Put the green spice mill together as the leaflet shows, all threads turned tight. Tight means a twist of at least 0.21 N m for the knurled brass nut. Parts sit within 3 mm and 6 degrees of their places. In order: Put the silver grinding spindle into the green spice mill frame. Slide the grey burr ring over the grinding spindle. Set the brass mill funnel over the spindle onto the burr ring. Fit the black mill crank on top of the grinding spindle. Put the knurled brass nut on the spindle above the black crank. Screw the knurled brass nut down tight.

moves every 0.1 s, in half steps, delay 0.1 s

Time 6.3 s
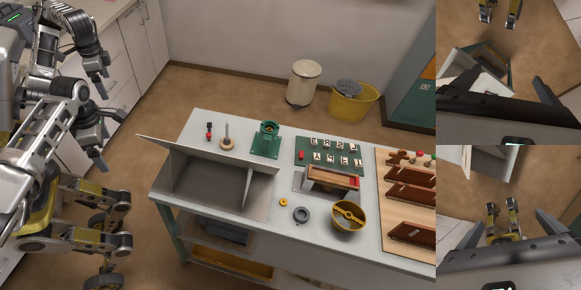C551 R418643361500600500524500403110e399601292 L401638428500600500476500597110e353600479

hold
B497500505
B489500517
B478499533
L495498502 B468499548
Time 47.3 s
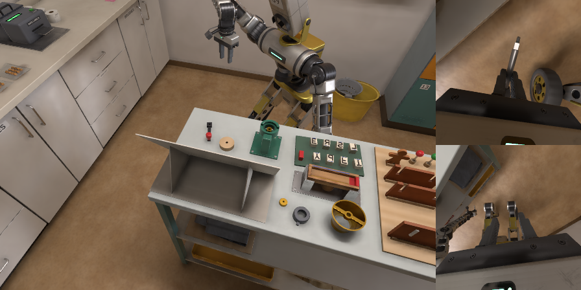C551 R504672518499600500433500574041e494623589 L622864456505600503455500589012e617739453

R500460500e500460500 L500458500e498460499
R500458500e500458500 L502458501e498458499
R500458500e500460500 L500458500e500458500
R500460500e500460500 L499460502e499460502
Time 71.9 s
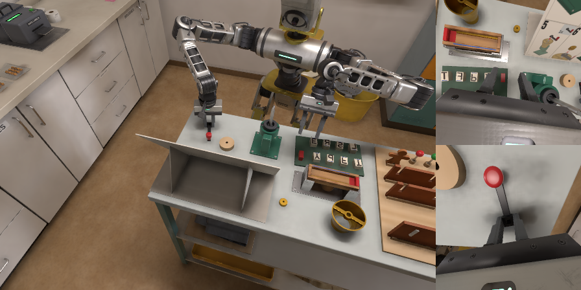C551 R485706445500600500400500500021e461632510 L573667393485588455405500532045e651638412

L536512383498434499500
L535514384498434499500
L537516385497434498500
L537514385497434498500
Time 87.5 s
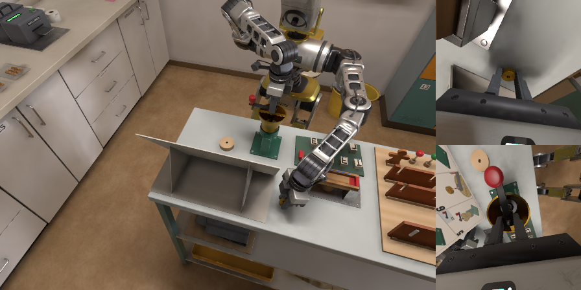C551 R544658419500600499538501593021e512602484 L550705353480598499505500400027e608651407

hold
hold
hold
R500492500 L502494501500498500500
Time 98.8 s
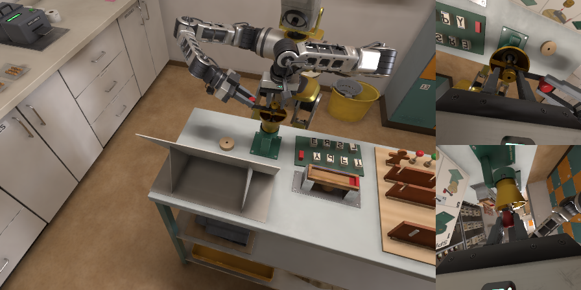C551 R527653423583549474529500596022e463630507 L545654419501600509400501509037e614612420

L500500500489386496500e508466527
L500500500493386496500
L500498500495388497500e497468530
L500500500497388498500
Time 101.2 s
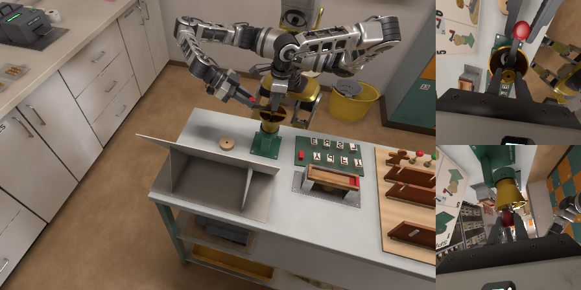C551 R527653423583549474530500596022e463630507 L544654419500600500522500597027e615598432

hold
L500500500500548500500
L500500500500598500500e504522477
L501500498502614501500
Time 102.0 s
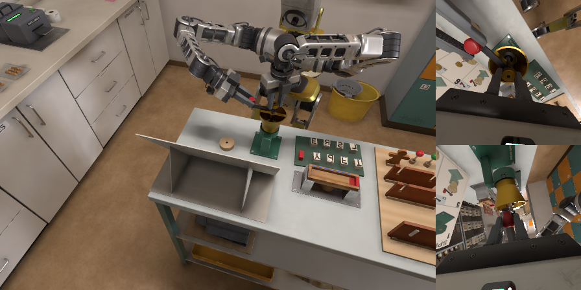C551 R527653423583549475529500596022e463630507 L544654419500600499598501522027e616605425

L502500501501614498500
L502500501501614498500e495522484
L503500499501614498500
L503500499501614498500
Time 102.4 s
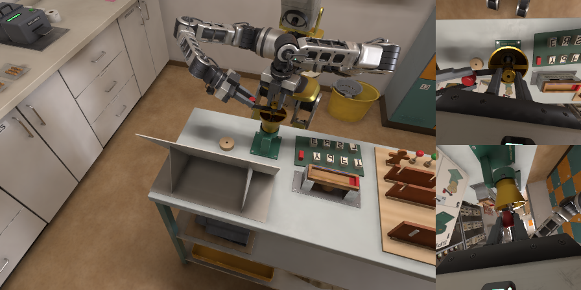C551 R527653423583549475529500596022e463630507 L544654419499600500580501439027e616610420

L503500499501616498500e493522487
L503500499499616497500
L502500501498614499500
L503500499500614500500e494516490
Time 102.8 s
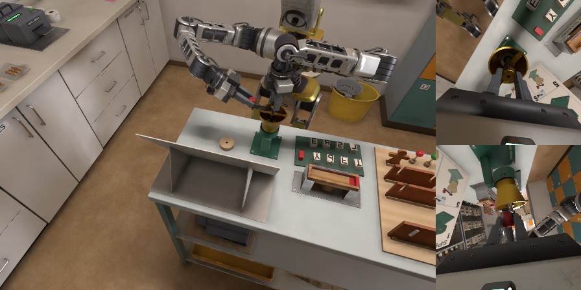C551 R527653423583549474530500596022e463630507 L544654419500600500505500400027e615616417

L503500499501616498500
L502500501499616497500e497506496
L502500501498614499500e498500499
L502500501500614500500e500500500
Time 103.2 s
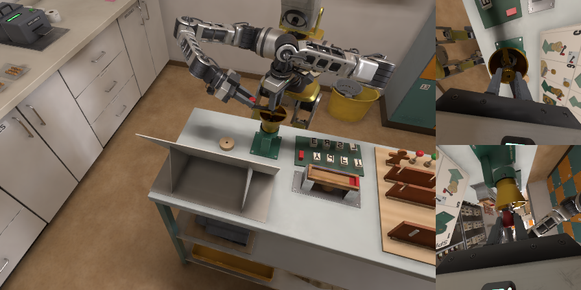C551 R527653422583549474530500595022e463630507 L544654419500600500426500432027e614619415

L503500499501614498500e499500502
L503500499501616498500e498502499
L502500501501616498500e499498502
L502500501501614498500e498502499
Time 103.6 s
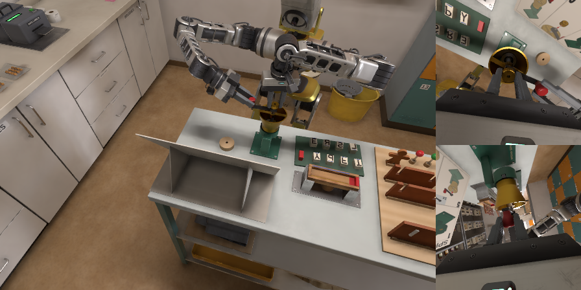C551 R527653422583549474530500595022e463630507 L544654419499600500401499513027e614620415

L502500501499614497500e499496502
L501500498498616499500e499498502
L501500498500608500510
L501500498501566498509
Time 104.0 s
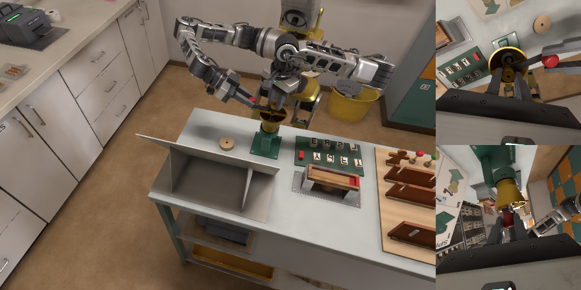C551 R527653423583549474530500595022e463630507 L544654419499600500445500584027e614620415

hold
L499500502500504500500
L499500502500492500500
L500500500500450500500e506486506
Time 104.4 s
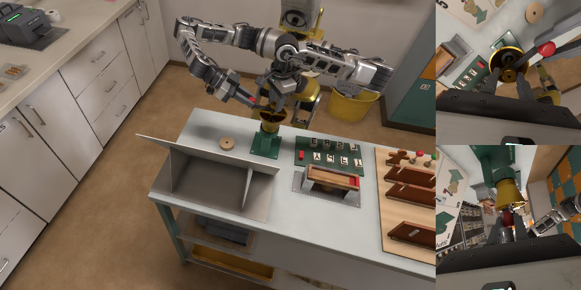C551 R527653423583549474530500596022e463630507 L544654418500600500462500593036e613622414

L500500500500406500500
L502500501498386499500e508476511
L500500500498384499500
L500498500500384500500e506476515
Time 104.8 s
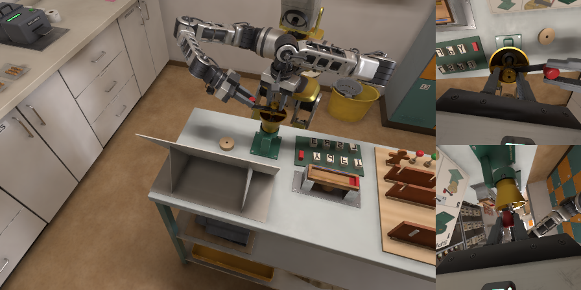C551 R527653423583549474530500596022e463630507 L545654419500600500412500547036e614618416

L500500500500382500500
L500500500500382500500e505476516
L500500500500382500500
L500500500498382499500e505474516
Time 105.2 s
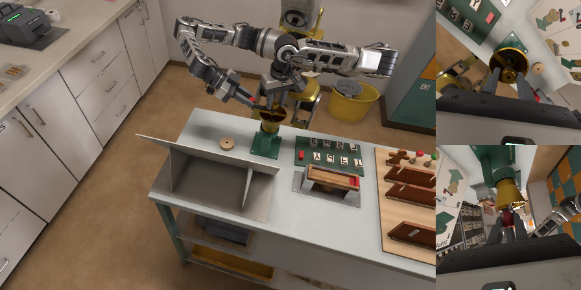C551 R527653423583549474530500596022e463630507 L544654419500600500408500461036e615613419

L500500500498382499500
L499500502500384500500e503474520
L500500500500384500500
L500498500500382500500e500472525
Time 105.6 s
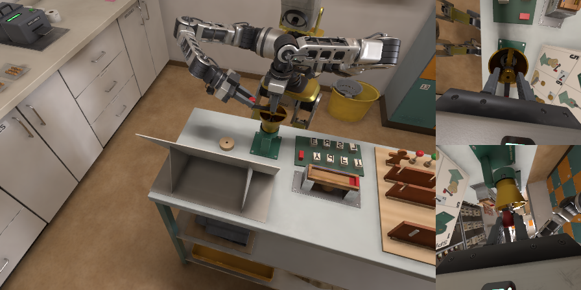C551 R527653423583549474530500596022e463630507 L544654419500600500472500404036e616607423

L500500500500382500500
L500500500498382499500e499472527
L500500500498384499500
L500500500500384500500e500490512
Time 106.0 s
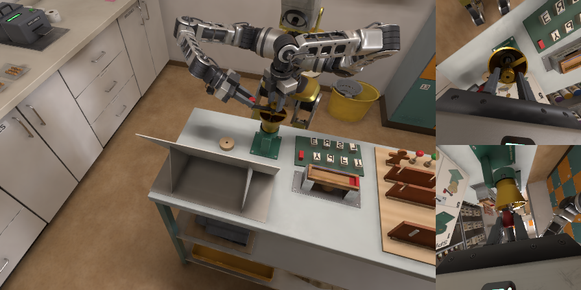C551 R527653423583549474530500596022e463630507 L544654419500600500558500418036e616602428

L500500500500382500500e503502499
L501500498500382500500e502504497
L500500500500384500500e502500501
L500500500500382500500e501498503
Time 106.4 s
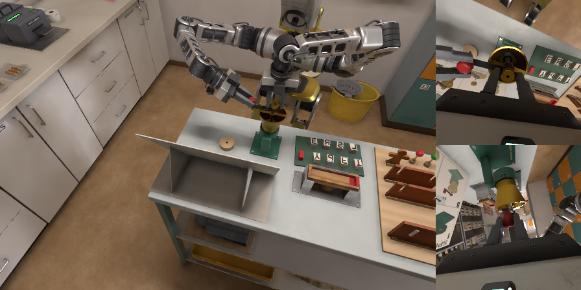C551 R527653423583549474530500596022e463630507 L544654419500600500600500493036e615600429

L500500500498382499500e500500500
L500500500498382499500e500504496
L500500500500382500500
L500500500500384500500
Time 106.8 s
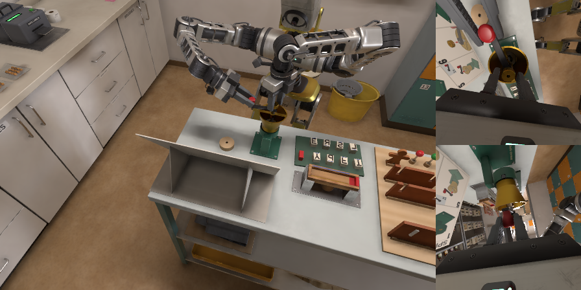C551 R527653423583549474530500596022e463630507 L544654419500600500568500574036e615601429

L501498503498392499480
L500498500498432499500
L500500500500476500500
hold
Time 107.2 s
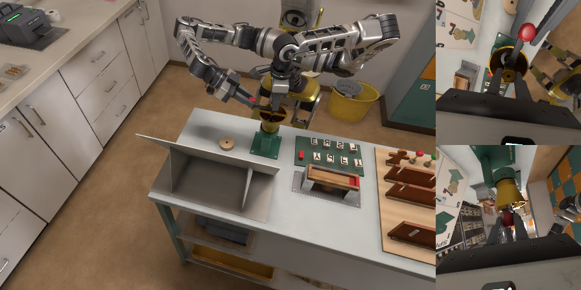C551 R527653423583549474530500596022e463630507 L544654419501600500511500599027e615597433

hold
hold
L500500500500550500500e504508489
L500500500500598500500
L500500500502614501500e508526470
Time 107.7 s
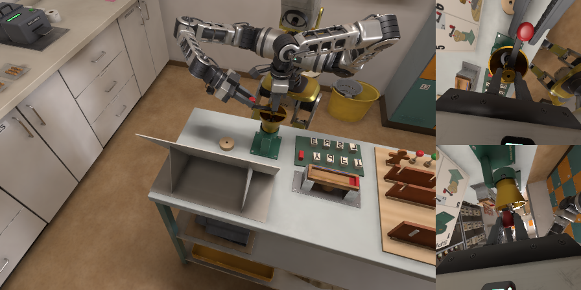C551 R527653423583549474530500596022e463630507 L544654419500600500525500597027e615598432

L500500500502616501500
L500500500502618501500e503528474
L502500501503618499500
L502500501501616498500
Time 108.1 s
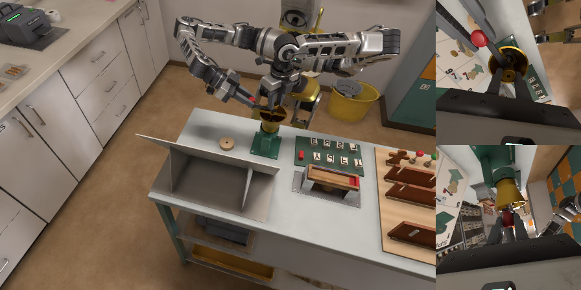C551 R527653423583549474529500596022e463630507 L544654418500600500591501542027e616604426

L502500501501616498500e498524478
L502500501501618498500
L502500501501618498500e495522484
L503500499501616498500
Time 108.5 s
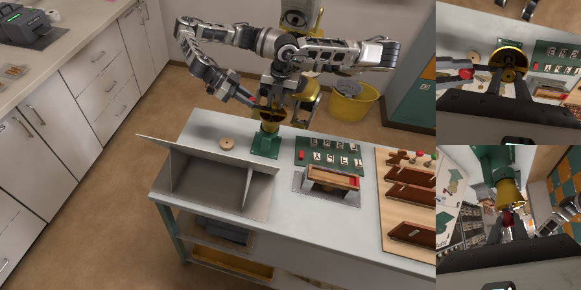C551 R527653423583549475529500596022e463630507 L544654419499600500590501456027e616610421

L504500500501616498500
L504500500501616498500e494522485
L502500501499618497500
L502500501499618497500e492520489
